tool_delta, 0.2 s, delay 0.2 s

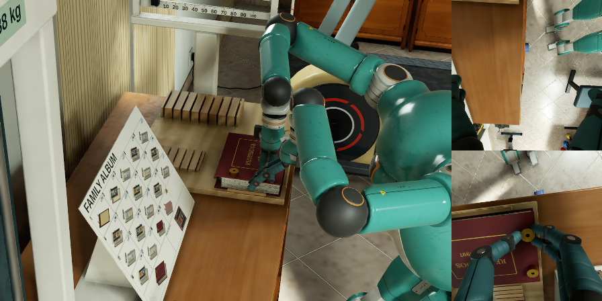R 161 1030 1551, 0 100 0, -24 0 -97, 14, tips 0 -16 145, 12 15 146, -12 14 146. L 206 955 1355, -1 100 1, 99 1 -17, 126, tips 0 100 127, 12 -101 130, -12 -100 130. Base. Camera 1104, 3 53 85, 100 -5 0

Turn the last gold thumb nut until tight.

R501500500500500599486t500521490i500484494m500485494 L500500500i500500500m500500500 B500500500
